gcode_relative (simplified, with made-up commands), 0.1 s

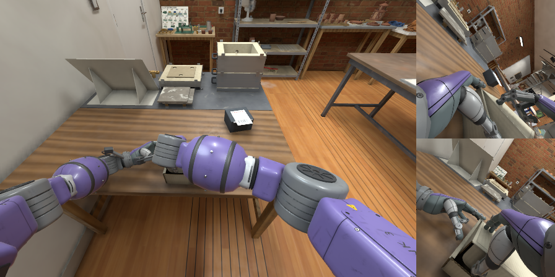R 499 220 839, 10 4 -99, 94 32 10, 81, tips 15 -1 124, 24 94 125, 6 95 125, -10 40 66. L 531 275 817, 1 -100 -1, -99 -2 12, 96, tips 15 12 123, 23 -106 124, 6 -106 125, -10 -40 66. Base. Head 14 45. Camera 167 18 1309, 69 17 -71, 23 -97 0

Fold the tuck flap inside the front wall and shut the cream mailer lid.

T1 G91 G1 X-1.2 Y-1.2 Z-0.3 A-0.5 B1.2 C-0.1 S90.3
T1 M100 (thumb) 0.1 -1.6 0.3
T1 M100 (index) 0.0 1.4 0.0
T1 M100 (middle) 0.1 1.4 0.0
